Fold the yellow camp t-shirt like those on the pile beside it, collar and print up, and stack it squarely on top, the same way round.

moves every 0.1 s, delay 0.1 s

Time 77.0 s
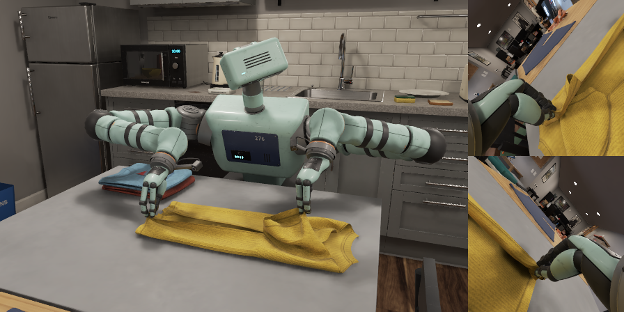C516 R446600466488593465473463411000t513530605i518542605m504541605e395563543 L533591449496599488545512588000t511465603i518460605m504465603e617565494

R501504506497500501500 L504511512499502501500
R501503505497500501500 L504510511499502501500
R501503505497500501500 L503510511499502500500
R502503505497500501500 L503510511499501500500
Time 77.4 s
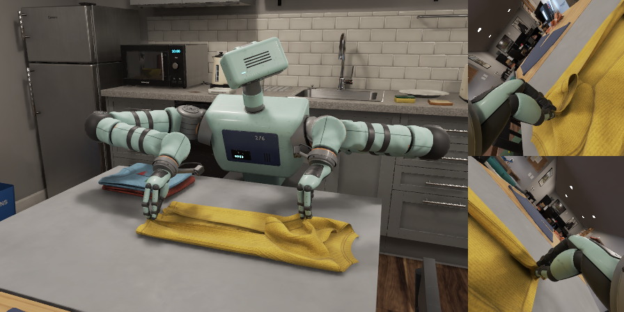C516 R447602468487591461474459413000t513530605i518542605m504541605e395564544 L535596454495599486548514587000t511465603i518460605m504465603e621564498

R501503505497500501500 L503510510499501500500
R501503504497500502500 L504509509499501500500
R501503504 L503508509499501500500
R501502504498501501500 L503507509499501500500
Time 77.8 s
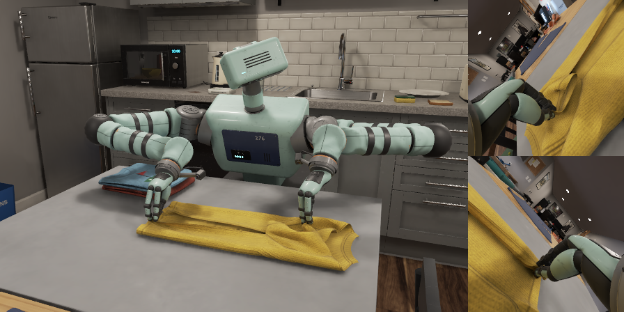C516 R447604469485589458475455414000t513530605i518542605m504541605e394566544 L536601458495599485549516586000t511465603i518460605m504465603e623563501

R501502503 L502506508499501500500
R501501502499500500500 L501503505
hold
L500499501
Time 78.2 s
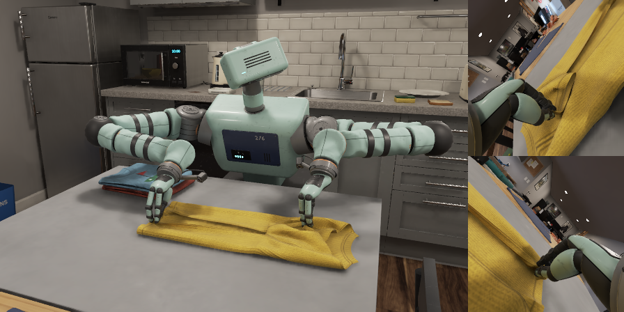C516 R448605469484589456474454415000t513530605i518542605m504541605e395568543 L537603459495599484550517585000t511465603i518460605m504465603e624563502

hold
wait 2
R500498503 L501498502500501500500
R501499505 L501498503
R502499506501500500500 L501499505501502500500
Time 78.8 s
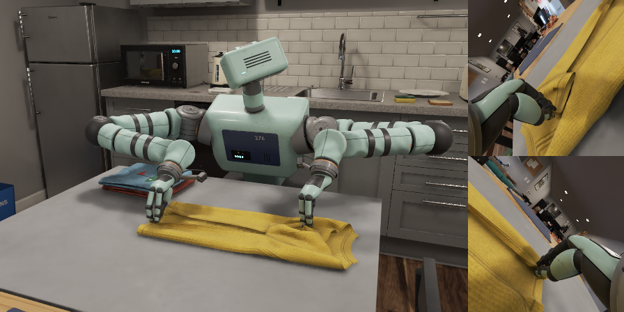C516 R448605470484589456474454415000t513530605i518542605m504541605e394568544 L537603460495599484550516585000t511465603i518460605m504465603e625562503

R502499505502500499500 L501499505502502500500
R502499505 L501499504502502500500
R502499505501500500500 L501499504
R501499503
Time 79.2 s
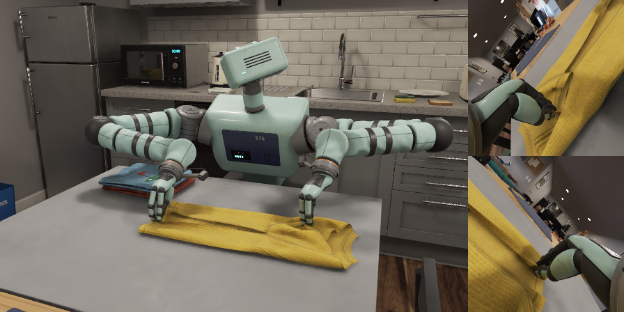C516 R449605472485590458474456414000t513530605i518542606m504541605e394567544 L538604461494599487553514584000t511465603i518460605m504465603e625561504

hold
L501498501500500499500
hold
hold
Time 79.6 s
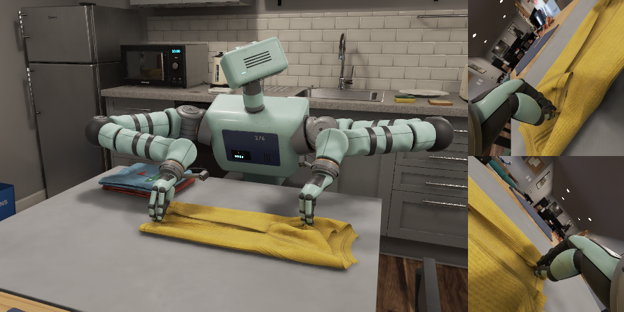C516 R449605472485590459474456414000t513530605i518542605m504540605e395567543 L538603461495599487553514584000t511465603i518460605m504465603e625560504

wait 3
Rt505538479i496475486m501489494 Lt506469482i496522487m501507496
Rt503525488i498487493m500497497 Lt504481491i498511494m500499499
R500498502t501505497i499504499m500509500 Lt502501499i499494500m499488502
Rt500495499i500514501m500512500 Lt502512501i500488500m499485502
R500498501t500493499i499515500m500514500 Lt503514501i500485500m500487502
Rt500491500i500513499m500510500 Lt503515502i499487500m500488502
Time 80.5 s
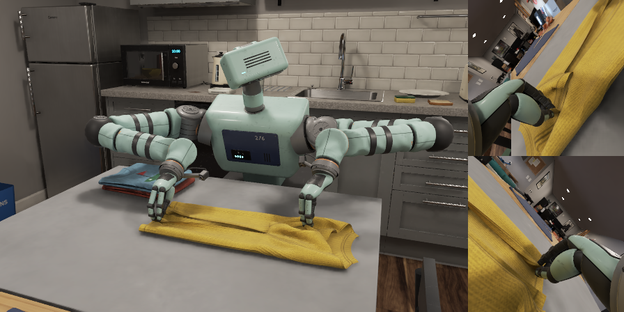C516 R449605472485590459474456414007t513530604i518549606m503549605e394567544 L538603461495599487553514584003t512469603i518452605m503454604e625560504

Rt500495500i500504499m500504500 Lt501506501i500494500
Rt500499500i500499500m500500501 Lt500501500i500499500m500496500
Lt499498500
R500498501
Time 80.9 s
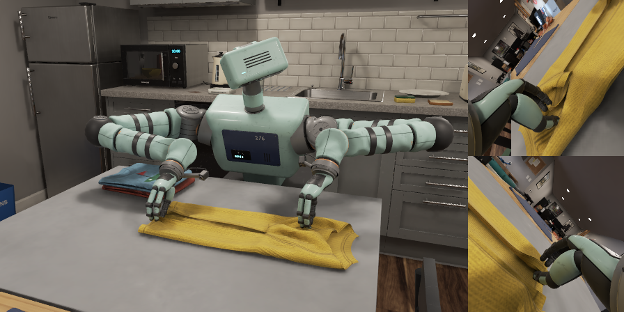C516 R449605472485590459474456414020t513523604i518556605m503555605e395567544 L538603461495599487553514584020t513478605i518444605m503446605e625560504

R500497501
hold
R500499502501500499500 L500498503501501500500
R501499503505500498500 L501498506503501499500
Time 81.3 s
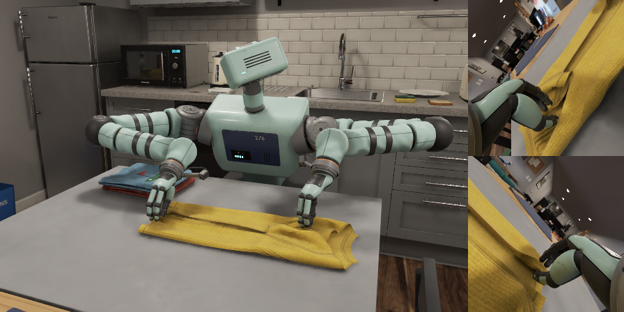C516 R449605472485590459474456414018t513524604i518555605m503555605e394567544 L538603462495599487553514584019t512476605i518445605m503446605e626560505

R502498505508500497500 L502497509504502498500
R503498506509500496500 L503496510505502498500
R503499506510500496500e502490499 L504496509506502497500
R504498507512500495500 L504495509507503497500
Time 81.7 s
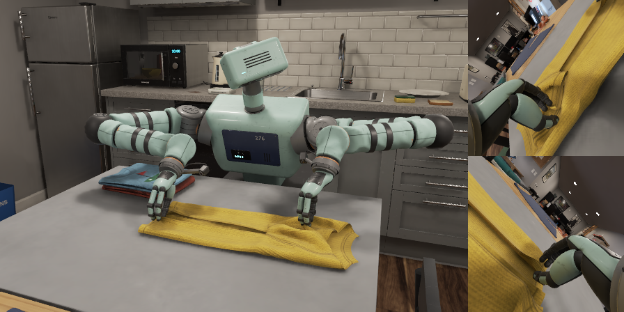C516 R450605474489595470472468409018t513524604i518555605m503555605e395563543 L539603465497600494556507583019t512476605i518445605m503446605e626558506

R504498508513500495500 L504493508507505498500
R504498508513499495500 L504491508507506498500
R505496509512498495500 L504488506506507498500
R505494509512497496500 L503487505506508498500
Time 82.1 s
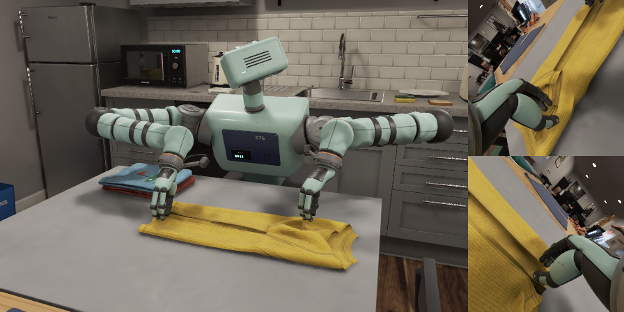C516 R452605478496599489472488405018t513524604i518555605m503555605e395559543 L541600469501600505562496578019t512476605i518445605m503445605e626554507

R504492508510495497500 L503486503505508498500
R503489506505493498500 L503487501503508499500
R503487506501491499500 L503487499501508500500
R503485505500491500500 L503486498500508501500
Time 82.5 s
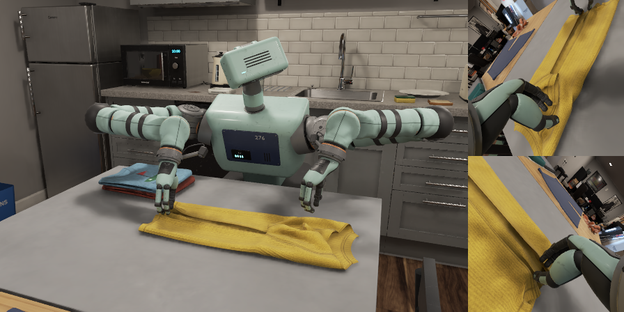C516 R454602481500600500480500402018t513524604i518555605m503555605e395557545 L542595469504599510571490570019t512476605i518445605m503445605e626553508

R503484504500491500500 L504486498500508501500
R502483503500492500500 L504487497500507501500
R502482502499492500500 L503488496500506501500
R501483501499493500500 L503489496500506501500
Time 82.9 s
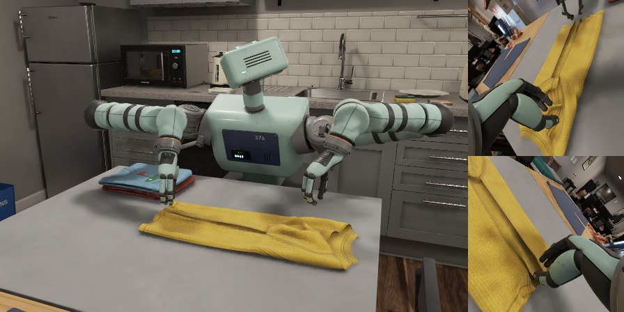C516 R455595482500600500493500400018t513524604i518555605m503555605e394555547 L543589468503599510579491561019t512476605i518445605m503445605e627552509

R501486501500495500500 L502491498500505500500
R501492501 L501495500500502500500
R500497501500499500500
L501498501
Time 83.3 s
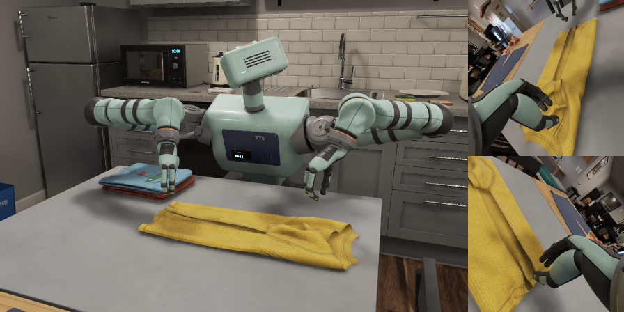C516 R456591482500600500500500400018t513524604i518555605m503555605e394554548 L544587466503599510582492556019t512476605i518445605m503445605e626552509

hold
B500503500
B500513500
B500527500
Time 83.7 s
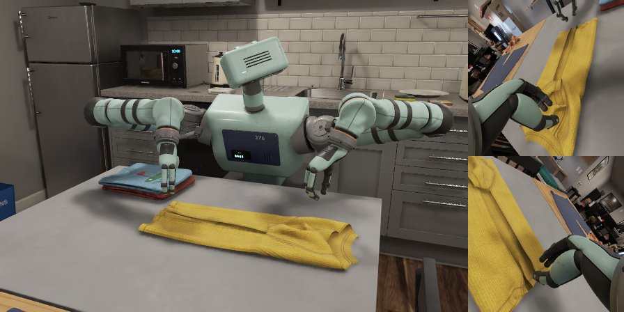C516 R456591482500600500500500400018t513524604i518555605m503555605e396554547 L545587466504599510582491557019t512476605i518445605m503445605e629552508

B501540500
B501550500
B501554501
R501498501 B500552501
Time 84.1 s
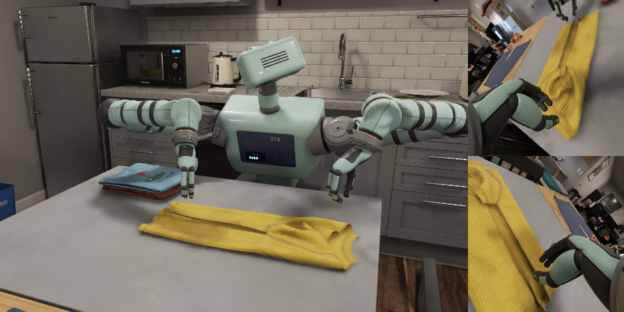C516 R474591475500600500500500400018t513524604i518555605m503555605e415554539 L563587459503599510582492557019t512476605i518445605m503445605e648552501

B500545500
B500534500
B501518500
hold
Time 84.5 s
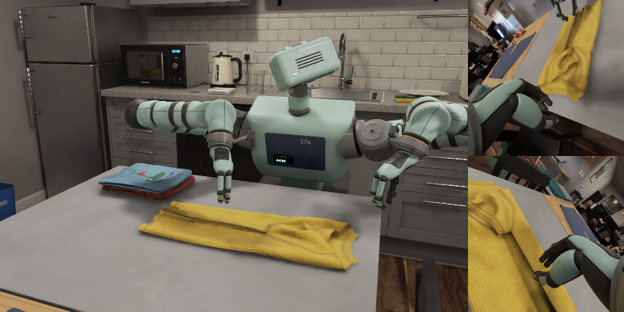C516 R492591469500600500500500400018t513524604i518555605m503555605e429554535 L581587453503599510582492557019t512476605i518445605m503445605e662552495

hold
hold
hold
hold
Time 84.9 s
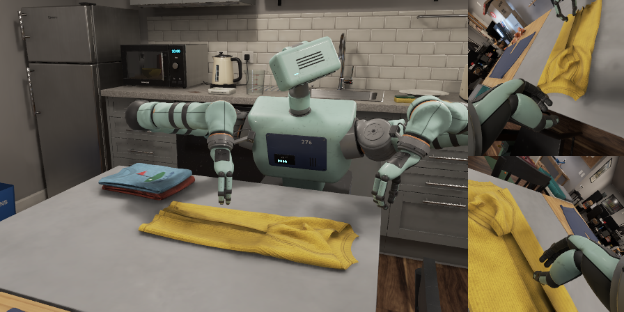C516 R490591469500600500500500400018t513524604i518555605m503555605e429554534 L579587453504599510582491557019t512476605i518445605m503445605e662552496

hold
hold
hold
R505496497500497500500t500494500i500506500m500506500 L498498503499502500500t500506500i500494501m500494501
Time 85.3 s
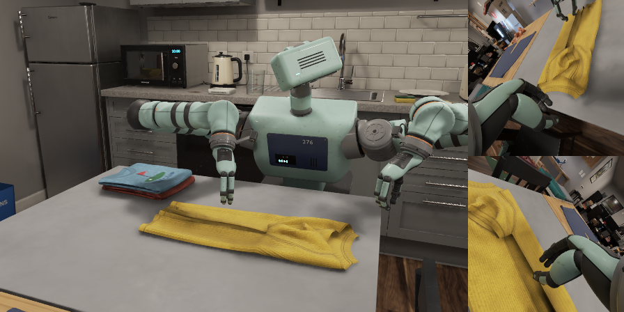C516 R491591469500600500500500400018t513524604i518555605m503555605e429554534 L580587453503599510582492557019t512476605i518445605m503445605e662552496

R510494491500494500500t500491500i500508500m500509500 L497499504499505501500t500508500i500492501m500491501
R513493488500493500500 L496499504499506501500i500493500m500492500
R514493488500492500500i500504500 L495499505499506501500
R516494487499491500500 L494499505499507501500
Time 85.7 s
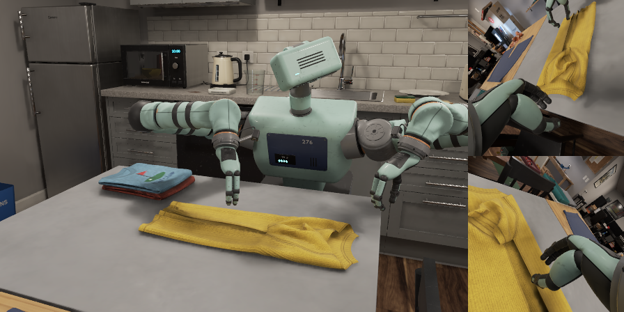C516 R496589464500600500509500400033t513516604i518562605m503563605e433554529 L578587454503600509586493551033t512483605i518438605m503438605e662553494

R517494486499491500500 L493500506499508501500
R518494485500491500500 L493500506499508501500
R519494485500490500500 L494500505499508501500
R519495485499489499500 L494500505499508501500
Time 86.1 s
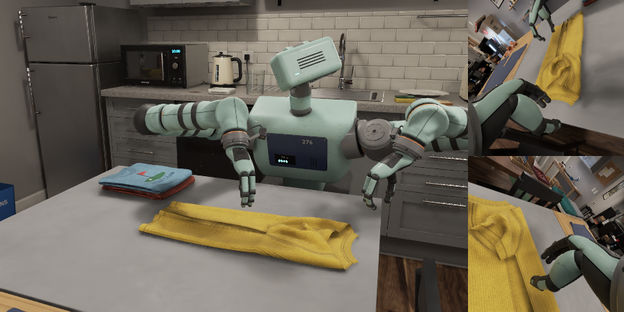C516 R504587457500600501523501403035t513515604i518563605m503563605e439556521 L575588456503600507591495540035t512484605i518437605m503437605e661556492

R520496484499489499500 L493501506499509501500
R521497483499489500500 L492501506498509501500
R522497484499489500500 L493501505498509501500
R522498484499489500500 L493502505499509501500
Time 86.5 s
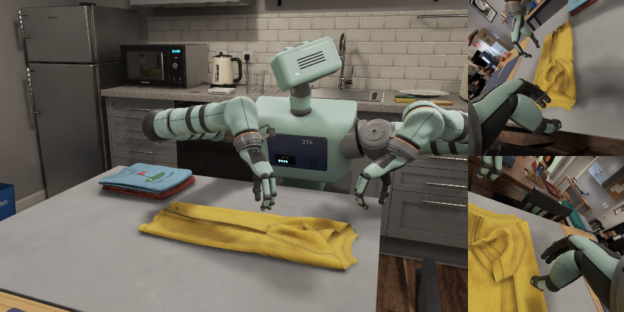C516 R513586450500600500539500408035t513515604i518563605m503563605e447558514 L572589457502600504596497528035t512484605i518437605m503437605e659560489

R522498484499489500500 L493502506499509501500
R523499484500489499500 L493502506499509501500
R523500485500489499500 L493503505499508501500
R522501485499490500500 L493504505499508500500
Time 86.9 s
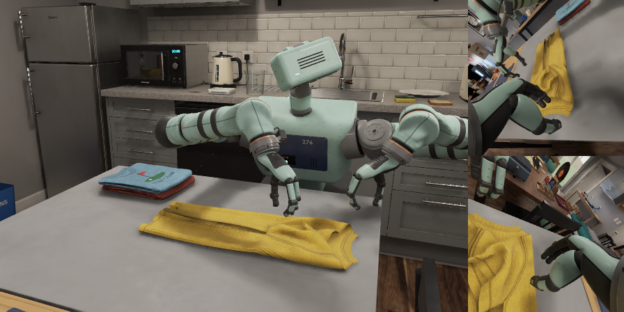C516 R524586442500600501555500416035t513515604i518563605m503563605e458561507 L569590459501600502599499514035t512484605i518437605m503437605e657564486

R522502485499490500500 L493504505499508500500
R522504486499490500500 L493505504500508501500
R521505486499491500500 L494505504500508501500
R521505487499491500500 L494505504499507500500
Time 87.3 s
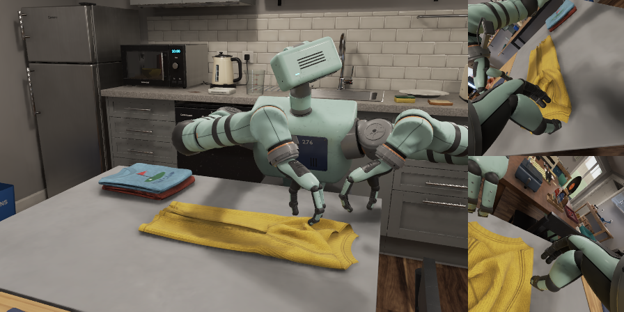C516 R534588435500600500567501426035t513515604i518563605m503563605e471563502 L566593460501600502600499502035t512484605i518437605m503437605e655568482

R520506488499492499500 L494505504499507500500
R519507489499493499500 L495505504499507500500
R518510490499495500500 L495505504499506501500
R517515492499497500500 L496505503500505501500
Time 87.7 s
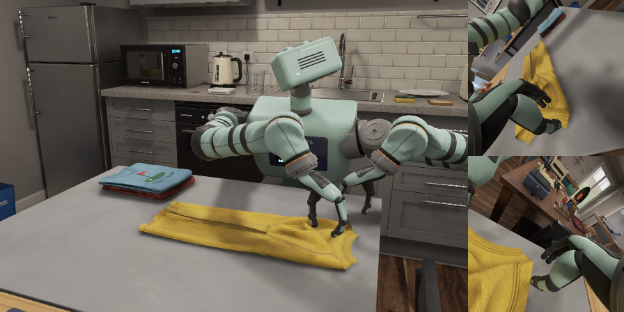C516 R543592429500600500575500434035t513515604i518563605m503563605e483565500 L564596461501600500600499491035t512484605i518437605m503437605e652572480

R515518494 L496504503500505500500
R508512497
hold
R500498503
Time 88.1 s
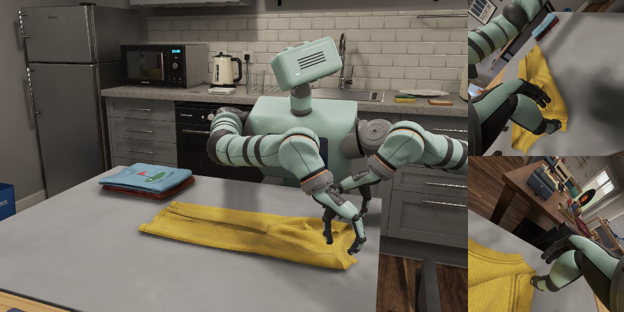C516 R548598426500600500577500436035t513515604i518563605m503563605e489568499 L562598462500600500599500486035t512484605i518437605m503437605e651573479

hold
R499499502 L500500501
R499502502 L499503501
R499505502 L498505502
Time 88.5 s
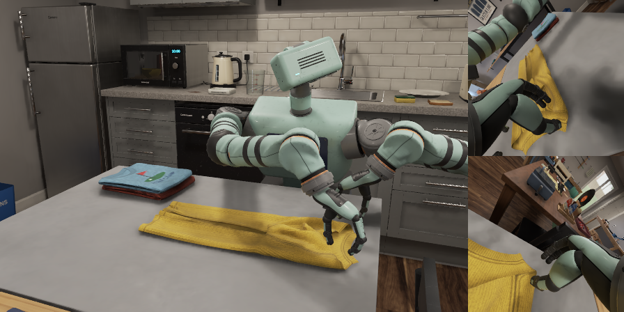C516 R548598426500600500577499436035t513515604i518563605m503563605e488568499 L562599462500600500599500486035t512484605i518437605m503437605e651574479

R499507502 L498507502
R499508503 L499509502
R499509503 L498509502
R498509503500500501500 L498508502
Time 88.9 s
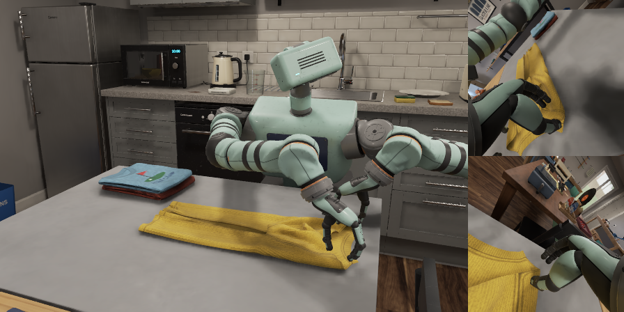C516 R548602426500600500576499436035t513515604i518563605m503563605e487571499 L562603462500600500599500486035t512484605i518437605m503437605e651576479

R499508503 L498508502
R499506502 L498506502
L499503502
hold
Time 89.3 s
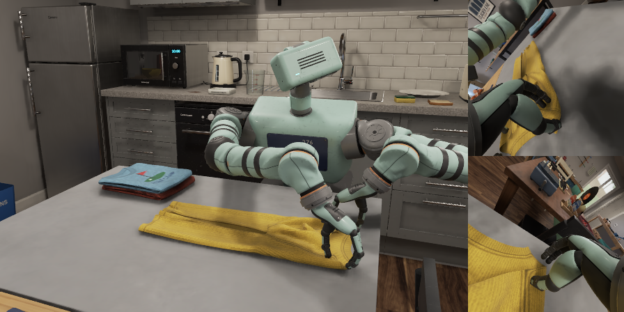C516 R548606426499600500576500436035t513515604i518563605m503563605e487573499 L561606463500600500599500486035t512484605i518437605m503437605e651578479

hold
hold
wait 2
R499498503
hold
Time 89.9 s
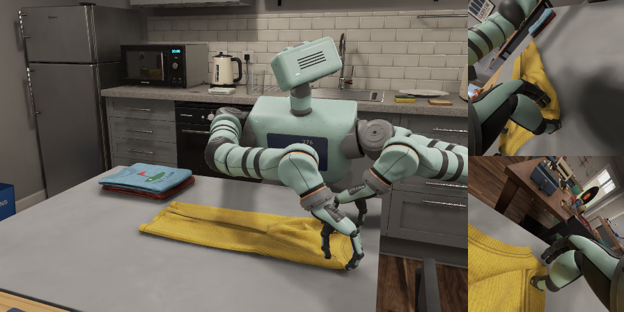C516 R548606427499600500576500436035t513515604i518563605m503563605e487573499 L561607463500600500599500486035t512484605i518437605m503437605e651578479

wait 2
R499499502
R499500502 L500500502
hold
R500499502 L499500501
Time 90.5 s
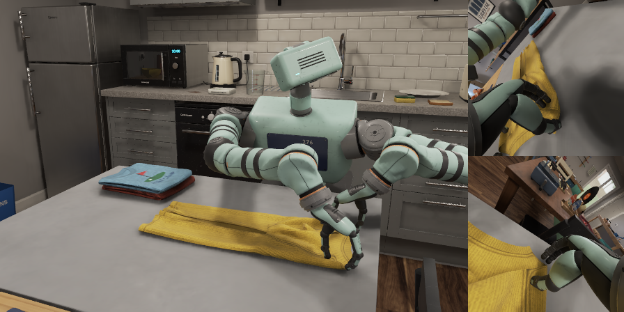C516 R548607427500600500576500436035t513515604i518563605m503563605e487573499 L561607463500600500599500486035t512484605i518437605m503437605e651578479

R500500502 L499501501
R499500502
hold
R499500502 L500500501
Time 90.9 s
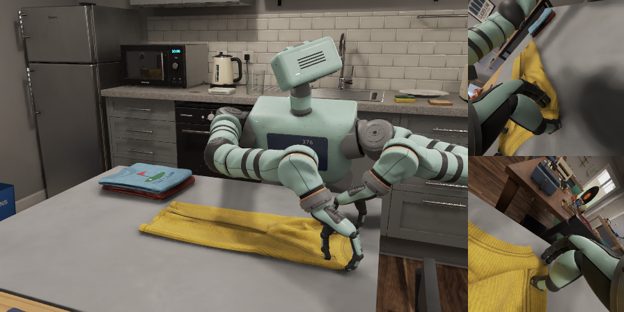C516 R548607427499600500577500436035t513515604i518563605m503563605e487573499 L561607463500600500599500486034t512484605i518437605m503437605e651578479

L500501501
R499500502t500500501 Li500499501m501500501
hold
R499500501 L500501501
R499501501
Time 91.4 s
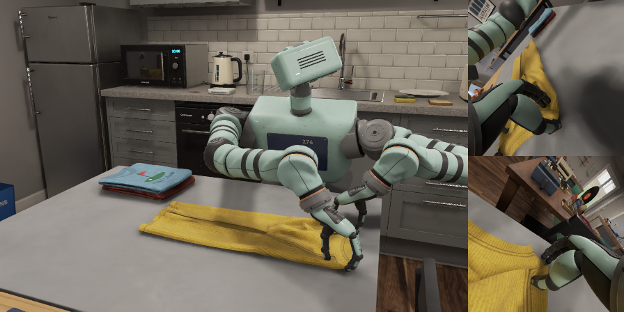C516 R548607427499600500576500436034t512516605i518563605m503563605e487573500 L561607463500600500599500486034t512484605i518437606m504437605e651579479

Rt501499500 Lm500499500
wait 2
Rt500505500i500495500m500495500 L499502501t500495500i500506500m500505500
R499500502 L498501501
R498500503i500495500m500495500 L497501501t500495500i500506500
R498501503t500505500i500495500m500494500 L497501501t500495500i500507500m500505500
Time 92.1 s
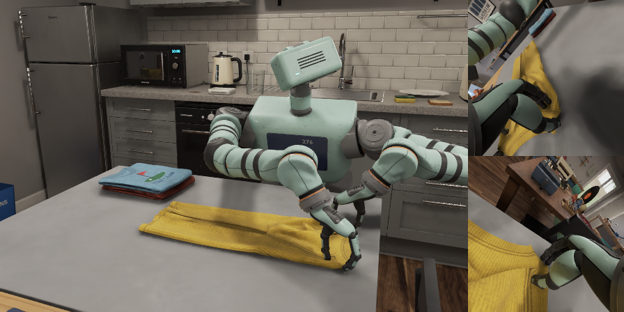C516 R547607427499600500576500436027t512519605i518558605m503559605e486574500 L560607463499600500599501486026t512480605i518442606m504441605e651579479

R498501502t501505500i500495500m500494500 L497502501t500495500i500506500m500505500
R498500502t501505500i500495500m500494500 L497502501t500495500i500507500
R498501503t501505500i500495500m500494500 L497501501t500495500i500507499m500505500
R498501503t501505500i500495500m500494500 L498502501t500495500i500507499m500504500
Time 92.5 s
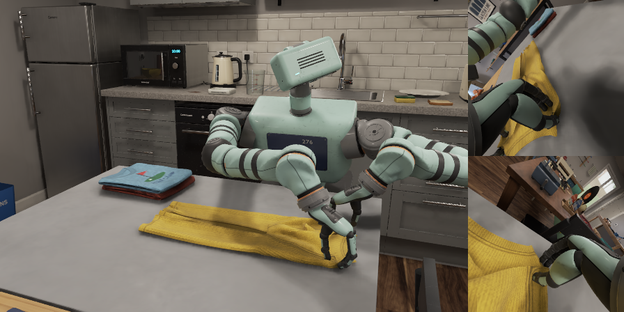C516 R547607428499600500577500436018t512523605i518553605m503553606e485574500 L559607463500600500599500486015t512475605i518448606m504447605e649579478

R497500502t501506500i500495500m500494500 L498502501t500495500i500507500m500504501
R498501502t501506500i500494500m500494500 L497501501t500495500i500502500m500504500
R498501503t500506500i500494500m500494500 L497502501t500494500i500499500m500505500
R497501503t500507499i500493499m500493499 L497502501t500494500m500505500
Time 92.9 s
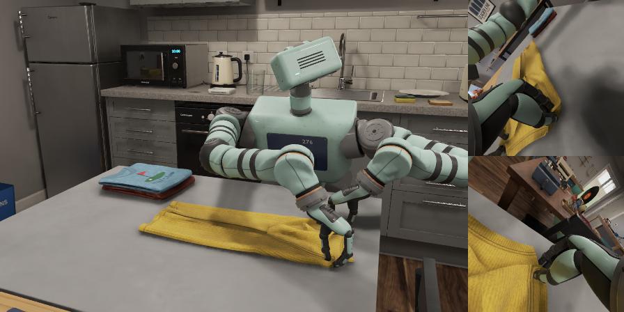C516 R546607429499600500577500436007t512527605i518547606m503546606e483574500 L558608463500600500599500486006t512471605i518453605m504452605e648580477

Rt501508499i500493499m500493499 L497501501t501493499m500505500
Rt501507499i500494498m500493499 Lt501491499m500505500
Rt501502499i500495498 L499502501t501492499m500505500
Rt501510497i499494498m501496498 Lm500505500
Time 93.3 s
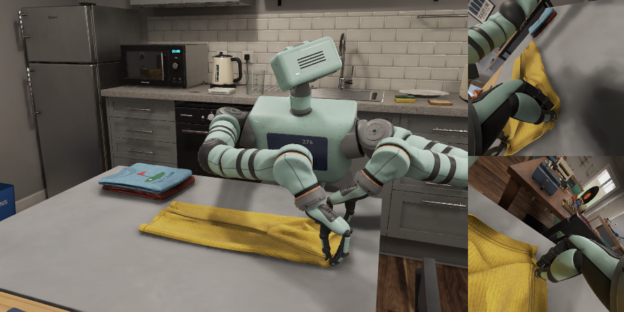C516 R545607429499600500576500436000t512529605i518542605m503541607e483574500 L557607463500600500599500486001t512467606i518451605m504456606e648580477

Rt503524490i498486494m501492495 Lt502489496i500505498m500503498
Rt505536481i497478488m502488492 L500502500t504475489i499514495m500508496
Rt506539478i497476486m502487491 Lt506463479i499522489m501512492
Lt506462477i498523488m501513493
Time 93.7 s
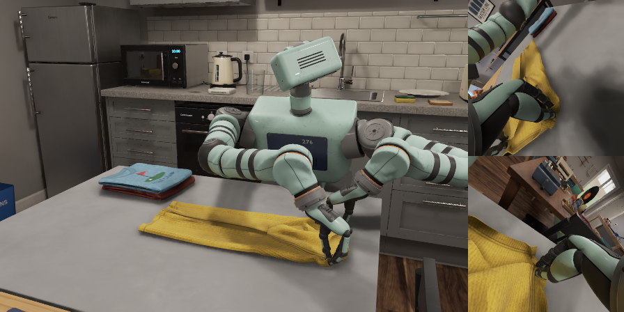C516 R545607429499600500576500436000t511531605i518541605m502540605e483574500 L557608463500600500599500486000t512465605i517453605m503459605e648580477

hold
Rm502486492 Lm501509495
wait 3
Rm502485491
hold
hold
R497495502 L497496503
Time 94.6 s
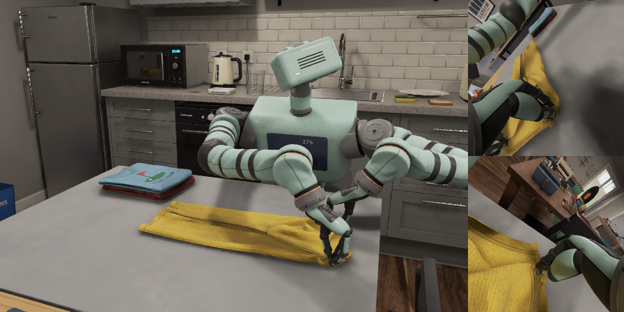C516 R545608429499600500576500436000t511533604i518538604m503541606e483574500 L557608463500600500599500486000t513464605i519453605m504462603e648580477

R494490503 L494490504
R492487504500500499500 L492486504
R491485504 L492484505
R491485505t507535479 L492484505
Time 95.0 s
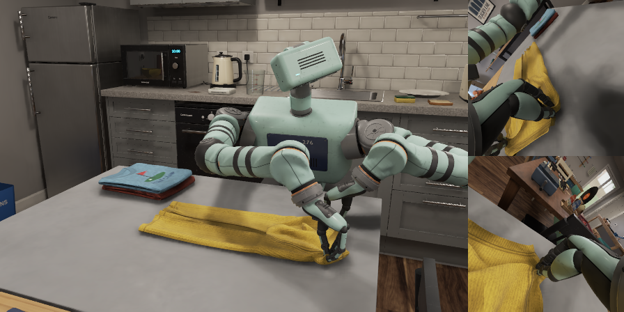C516 R543604429500600500577500436000t511534604i518537604m503542606e479572500 L555604464500600500599500486000t513463605i519453605m504463603e645578474

R490485505 L491484505
R489484504 L490484505
R489484504501500499500 L489484505
R488484505 L488484506500501499500
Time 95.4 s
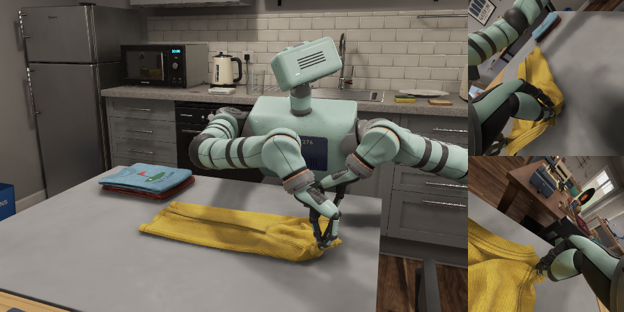C516 R539597431500600500577500436000t510534604i518537604m503542606e475570501 L551597466500600500599500486000t513463605i519452605m504463603e641575471

R488484506500499499500 L488484506
R486483506 L487483506
R486483506 L486483506499501499500
R486484507500499499500 L486483506
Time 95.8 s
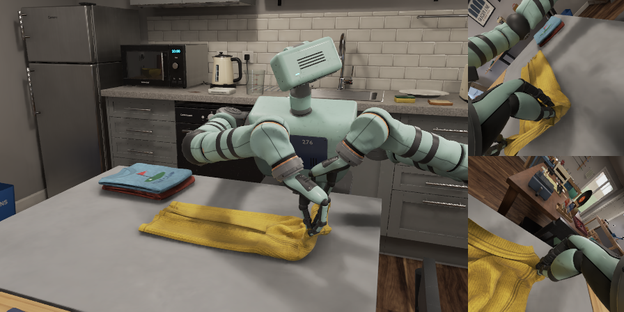C516 R533591432501600500577499436000t510534604i517537604m503542606e471567502 L545590468502600500599498485000t513463605i519452605m504463603e634571467

R485484507 L486484507
R485484507 L485484507500501499500
R485483506499500499500 L485484506
R485483507499499499500 L485483507499501499500
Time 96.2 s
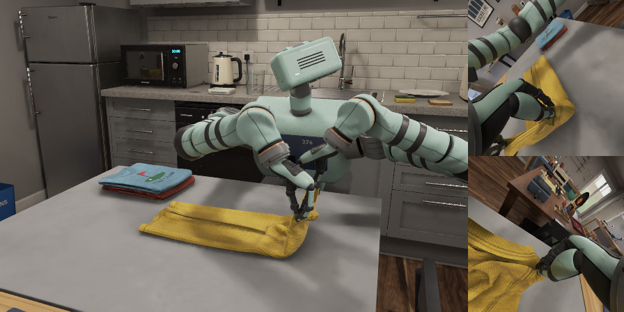C516 R527584435502600500578498437000t510534604i517537604m503542606e465564504 L539583470503600499599497483000t513463605i519452605m504463603e626566464

R484484507 L485484507
R484484507500499499500 L484484507499500499500
R485484507 L485485507
R485484507 L485485507499501499500
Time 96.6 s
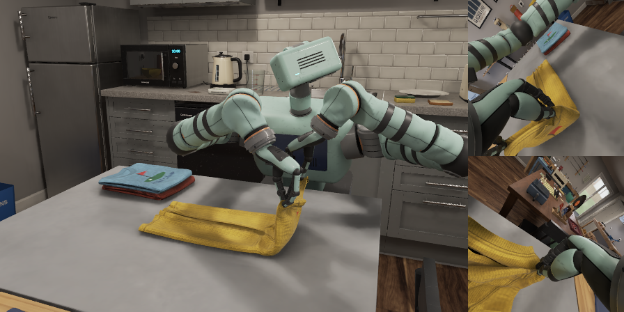C516 R520577437504600499579496438000t510534604i517537604m503542606e460562506 L532577472505600498598495483000t513463605i519452605m504463603e618561462

R485485507500499499500 L485485507499501498500
R485485507 L485485507
R485486507499499499500 L486486507500501499500
R486486507 L486486506499501499500
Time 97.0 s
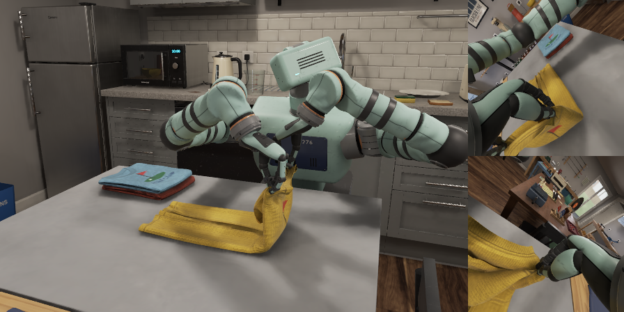C516 R513571439505600499579495439000t510534604i517537604m503542606e456560508 L526571475507600497598492482000t513463605i519452605m504463603e609555461

R486487506500500499500 L486487506499501498500
R487487506500500499500 L487487507
R487487506 L488488506499500499500
R487488507500499499500 L488489506499500499500
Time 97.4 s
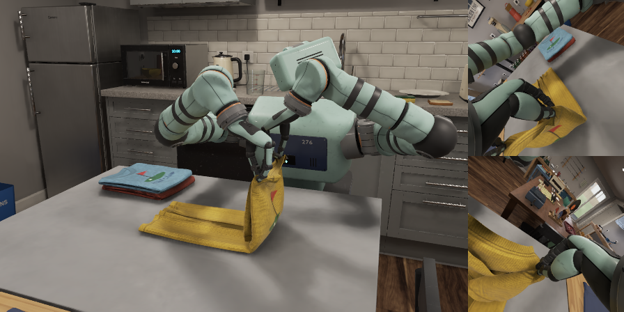C516 R507566442507600498579494440000t510534604i517537604m503542606e452557511 L520566477510599497598489481000t513463605i519452605m504463603e601550462

R488489506 L488489506500501499500
R489490506 L489489505500501499500
R490490506499499499500 L490491505
R490490505 L491491505499500499500
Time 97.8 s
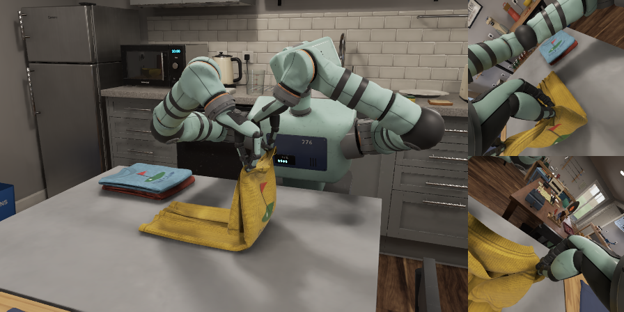C516 R502562444508600498580493440000t510534604i517537604m503542606e449556513 L514561479512599496597487480000t513463605i519452605m504463603e595546463

R492492504 L492492505
R495495503 L496495503
hold
hold
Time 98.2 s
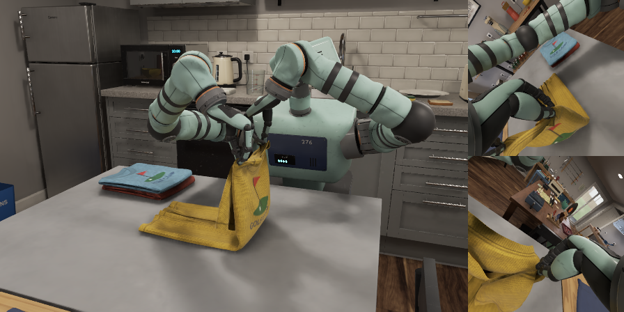C516 R499559445509600497580492441000t510534604i517537604m503542606e448555514 L512559480513599495597486480000t513463605i519452605m504463603e592544464

hold
hold
L500498502
R501498501
